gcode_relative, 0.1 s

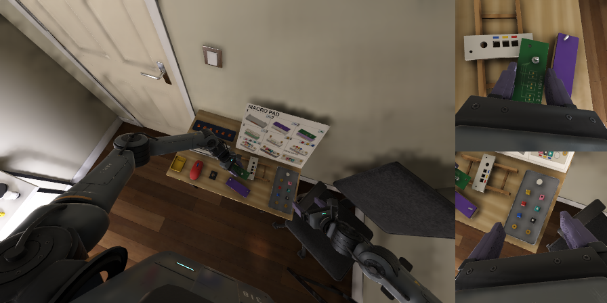R 361 -299 187, 51 30 -81, 51 -86 1, 94. L 433 35 67, -13 -62 -77, -98 20 0, 49. Base. Camera 213 19 901, 34 12 -93, 34 -94 0

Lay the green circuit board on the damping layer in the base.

T2 G91 G1 X0.4 Y-0.5 Z-0.6 A0.4 B0.1 C-0.7 S38.8
